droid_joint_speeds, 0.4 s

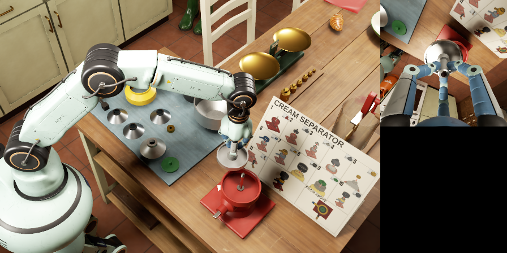R joints 47 34 71 5 71 40, 406 -426 281, 0 0 -100, 2 -100 0, 15, tips 0 -15 145, 13 8 145, -14 8 145. Torso joints 302. Base. Camera -224 -810 1303, 46 41 -78, 66 -75 0

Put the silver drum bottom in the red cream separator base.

[0.14, 0.25, -0.40, 0.01, 0.16, -0.13, 0.99, 0.000, 0.000, 0.000, 0.000, 0.000, 0.000, 0.000, 0.000, 0.000, 0.000, 0.000, 0.000, 0.000]
